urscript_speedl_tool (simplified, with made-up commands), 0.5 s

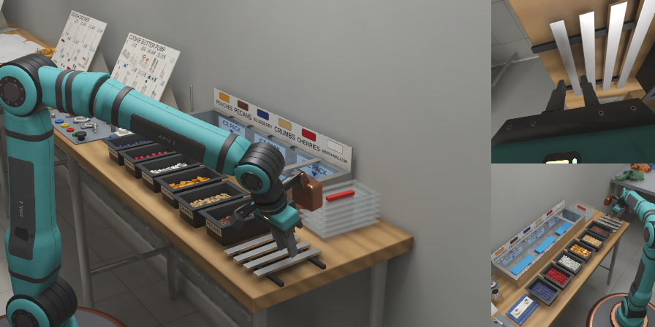R 88 729 1282, 28 94 20, -59 0 81, 29. Camera 782, 0 38 92, 100 1 0

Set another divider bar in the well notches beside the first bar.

speedl(in_tool([0.010, 0.000, 0.028, 0.01, 0.01, 0.00]), a=5)
rq_move(188)
